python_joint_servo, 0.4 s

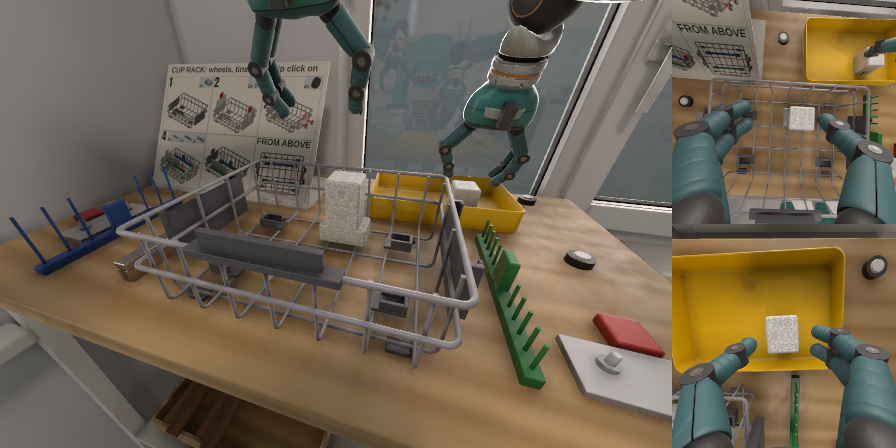R joints 96 30 -84 53 84 -67 132, 670 -87 91, 31 2 -95, 5 -100 0, 60, tips 0 -39 145, 12 38 146, -12 38 146. L joints 105 63 -84 115 -104 74 -11, 514 143 210, 46 -1 -89, 0 -100 1, 75, tips 0 48 146, 12 -44 147, -12 -44 147. Torso joints 475. Base. Head 16 30. Camera 195 26 232, 83 24 -50, 28 -96 0
right.servo_j([1.676, 0.525, -1.464, 0.922, 1.472, -1.162, 2.312])
right.gripper.move(0.060)
right.move_thumb(0.000, -0.039, 0.145)
right.move_index(0.012, 0.038, 0.146)
right.move_middle(-0.012, 0.038, 0.146)
left.servo_j([1.840, 1.107, -1.462, 2.012, -1.821, 1.293, -0.200])
left.gripper.move(0.075)
left.move_thumb(0.000, 0.048, 0.146)
left.move_index(0.012, -0.044, 0.147)
left.move_middle(-0.012, -0.044, 0.147)
torso.move(0.475)
base.move(0.000, 0.000, 0.000)
head.move(0.286, 0.528)

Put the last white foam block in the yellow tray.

right.servo_j([1.636, 0.775, -1.470, 1.336, 1.533, -1.263, 2.476])
right.gripper.move(0.061)
right.move_thumb(0.000, -0.040, 0.145)
right.move_index(0.012, 0.039, 0.146)
left.servo_j([1.743, 0.975, -1.521, 2.099, -2.150, 1.298, 0.071])
left.gripper.move(0.071)
left.move_thumb(0.000, 0.044, 0.146)
left.move_index(0.012, -0.043, 0.147)
left.move_middle(-0.012, -0.043, 0.147)
